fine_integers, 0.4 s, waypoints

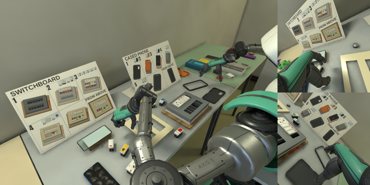R 470 -248 125, 0 0 -100, 94 34 0, 96, tips 15 -12 123, 21 106 124, 4 106 125, -13 107 122, -28 104 102. L 472 368 93, -2 -3 -100, -82 -57 3, 48, tips 15 -15 124, 24 -78 126, 6 -78 125, -10 -40 66, -21 -39 60. Camera 17 612 633, 67 -47 -58, -59 -81 -2
46959,-24753,12464,-17979,-25719,-39,9600,1504,-1210,12305,2110,10571,12422,396,10639,12530,-1255,10679,12159,-2816,10444,10218,47243,36813,9250,27552,-14407,-95,4772,1505,-1545,12428,2417,-7803,12565,636,-7832,12520,-973,-4018,6633,-2143,-3929,5984

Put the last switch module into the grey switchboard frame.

46971,-24735,12438,-17976,-25721,-30,9600,1492,-1200,12307,2113,10562,12425,393,10631,12533,-1256,10666,12164,-2815,10434,10224,47230,44904,6560,30450,-7553,-61,4738,1539,-1518,12409,2370,-7823,12612,634,-7796,12500,-976,-4019,6666,-2106,-3936,6008
